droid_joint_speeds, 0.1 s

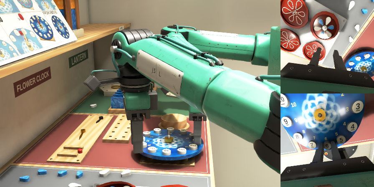R joints 97 3 -93 111 -85 85 -73, 378 110 51, 0 0 -100, 0 -100 0, 21. L joints 100 66 -86 113 99 -101 -116, 508 352 137, 0 0 -100, 28 -96 0, 36. Torso joints 483. Base. Camera 381 1021 435, 17 -95 -26, -99 -16 -3

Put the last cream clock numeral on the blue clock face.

[0.03, -0.02, 0.04, -0.01, 0.04, 0.03, 0.01, 1.00, 0.00, 0.00, 0.00, 0.00, 0.00, 0.00, 0.00, 0.67, 0.000, 0.000, 0.000, 0.00]
